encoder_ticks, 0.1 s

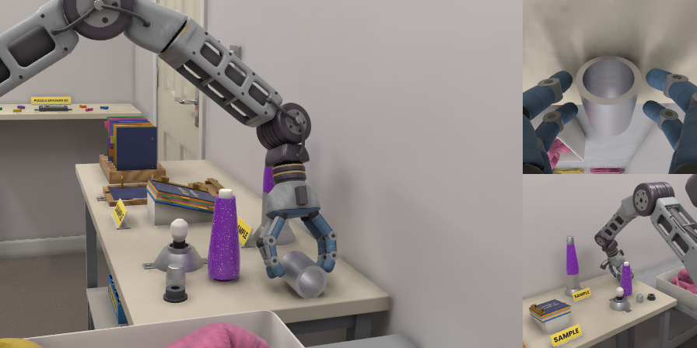R joints 4 49 79 -31 55 15, 957 -151 36, 0 -42 -91, 100 0 0, 71, tips 18 -44 147, 18 43 146, -18 43 146, -18 -43 146. Torso joints 386. Camera 521 -1115 439, 34 91 -22, 94 -34 4
2093,2606,2944,1697,2670,2214,71,18,-44,147,18,43,146,-18,43,146,-18,-43,146,386

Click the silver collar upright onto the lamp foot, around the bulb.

2092,2609,2942,1694,2673,2219,72,18,-44,147,18,44,146,-18,44,146,-18,-44,146,386
